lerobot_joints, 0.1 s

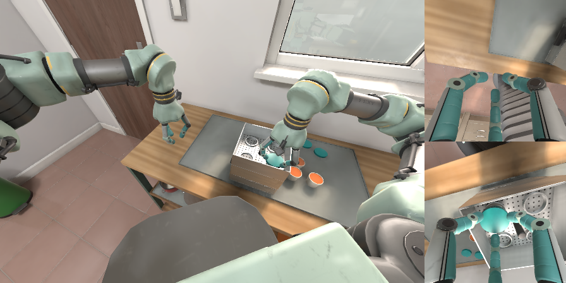R joints 86 72 -72 137 -125 125 -165, 326 -321 904, 0 0 -100, 99 12 0, 49, tips 0 -33 147, 28 16 146, -28 16 146. L joints 107 12 -100 88 -105 102 -47, 499 2 932, -1 1 -100, 2 -100 -1, 31, tips 0 23 146, 21 -12 147, -20 -12 146. Torso joints 262. Base. Camera 103 -25 1298, 66 -19 -73, -28 -96 0
{"right_j1.pos": 85.9, "right_j2.pos": 71.9, "right_j3.pos": -71.7, "right_j4.pos": 136.8, "right_j5.pos": -124.6, "right_j6.pos": 125.4, "right_j7.pos": -165.2, "right_grip.pos": 34, "right_thumb_x.pos": 0.0, "right_thumb_y.pos": -32.6, "right_thumb_z.pos": 146.5, "right_index_x.pos": 27.8, "right_index_y.pos": 16.1, "right_index_z.pos": 146.3, "right_middle_x.pos": -27.8, "right_middle_y.pos": 16.1, "right_middle_z.pos": 146.0, "left_j1.pos": 107.2, "left_j2.pos": 11.6, "left_j3.pos": -100.2, "left_j4.pos": 87.6, "left_j5.pos": -104.5, "left_j6.pos": 102.0, "left_j7.pos": -46.7, "left_grip.pos": 21, "left_thumb_x.pos": 0.0, "left_thumb_y.pos": 23.1, "left_thumb_z.pos": 146.4, "left_index_x.pos": 20.6, "left_index_y.pos": -11.7, "left_index_z.pos": 146.9, "left_middle_x.pos": -20.0, "left_middle_y.pos": -11.5, "left_middle_z.pos": 146.4, "t1.pos": 262.0, "forward.pos": 0.0, "left.pos": 0.0, "turn_left.pos": 0.0}

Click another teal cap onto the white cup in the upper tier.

{"right_j1.pos": 86.1, "right_j2.pos": 71.9, "right_j3.pos": -71.6, "right_j4.pos": 137.0, "right_j5.pos": -124.5, "right_j6.pos": 125.7, "right_j7.pos": -165.1, "right_grip.pos": 40, "right_thumb_x.pos": 0.0, "right_thumb_y.pos": -36.6, "right_thumb_z.pos": 146.5, "right_index_x.pos": 32.4, "right_index_y.pos": 18.8, "right_index_z.pos": 146.9, "right_middle_x.pos": -30.8, "right_middle_y.pos": 17.9, "right_middle_z.pos": 146.4, "left_j1.pos": 107.3, "left_j2.pos": 11.7, "left_j3.pos": -100.1, "left_j4.pos": 87.9, "left_j5.pos": -104.5, "left_j6.pos": 102.0, "left_j7.pos": -46.5, "left_grip.pos": 22, "left_thumb_x.pos": 0.0, "left_thumb_y.pos": 22.6, "left_thumb_z.pos": 146.0, "left_index_x.pos": 20.5, "left_index_y.pos": -12.3, "left_index_z.pos": 146.2, "left_middle_x.pos": -20.3, "left_middle_y.pos": -11.5, "left_middle_z.pos": 146.1, "t1.pos": 262.1, "forward.pos": 0.0, "left.pos": 0.0, "turn_left.pos": 0.0}
